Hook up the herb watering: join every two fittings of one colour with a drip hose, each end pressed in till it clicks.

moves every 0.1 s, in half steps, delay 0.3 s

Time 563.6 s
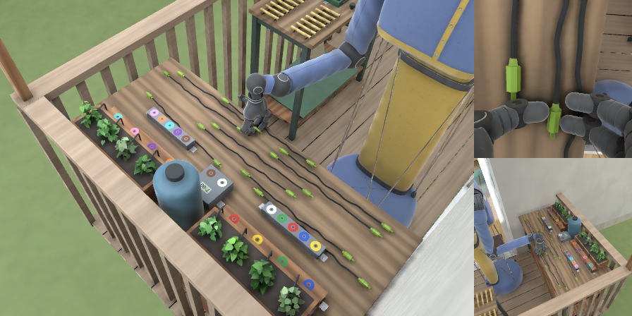C555 R519844530503600499569499572015t500484659i515524659m485520660e622802601

R501496499
R501486499i500485494
R504468499497496503500t500517489m500480491
R504444499497488506500
R503428500497476508500t500518488i500486493m500479490e501500501
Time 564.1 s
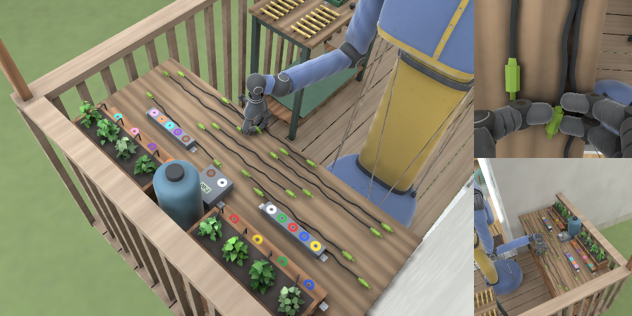C555 R520844530503600499569499572006t500489656i515517657m485517659e623802601

R499424499497460511500t500519487
R494432494497450514500
R489440491500446514500
R482450487501444513500
R471458484503444511500
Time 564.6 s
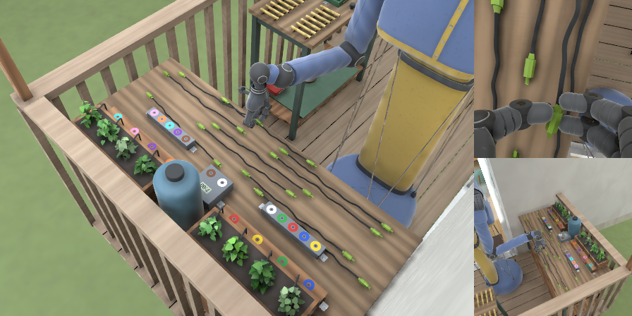C555 R519829530496600496551506586005t500489656i515516658m485517660e623802602

R462466478506444509500
R455470474507444507500
R449474474507446510500
R447476474505448517500
R442478478500458528500
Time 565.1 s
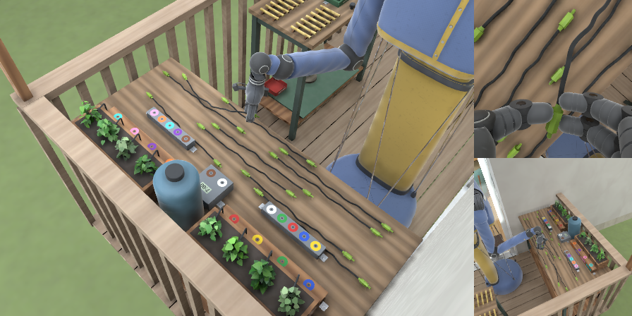C555 R511818525489599494500506600005t500489656i515516658m485517660e617803594

R439476486495474541500
R438476502489490552500
R437476522485500556500
R439476540481506558500
R438476551481508558500e545482615
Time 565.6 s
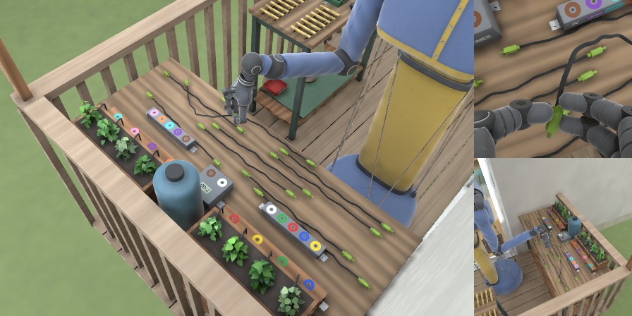C555 R494813519468594488464499593005t500489656i515516658m485517660e615802596

R438478560481510558500
R440480564481510558500
R441480566479510559500
R438480566479508559500
R438482563479508559500e528488537
